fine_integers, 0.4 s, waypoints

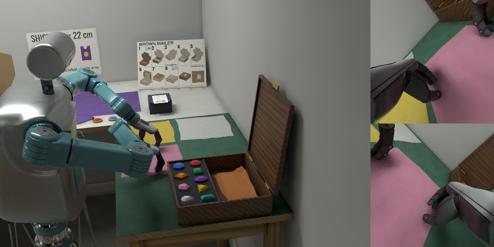R 411 90 15, 1 1 -100, 100 -5 1, 26, tips 15 26 124, 21 66 125, 4 68 125. L 423 283 15, 1 0 -100, -100 5 -1, 26, tips 14 -26 124, 21 -67 125, 4 -67 125. Base. Camera 342 -1460 899, 13 90 -41, 99 -16 -5
41119,9046,1489,22721,21621,206,2588,1499,2588,12381,2115,6574,12495,390,6778,12463,42315,28252,1493,-21559,22756,-162,2622,1430,-2574,12426,2089,-6662,12491,378,-6730,12489,0,0,0

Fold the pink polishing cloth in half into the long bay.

41214,9008,1236,22708,21586,210,801,1638,3704,12179,2040,5855,12373,391,6224,12398,42380,28293,1247,-21572,22741,-175,1147,1526,-3540,12285,2088,-6127,12444,378,-6389,12424,18,-6,0
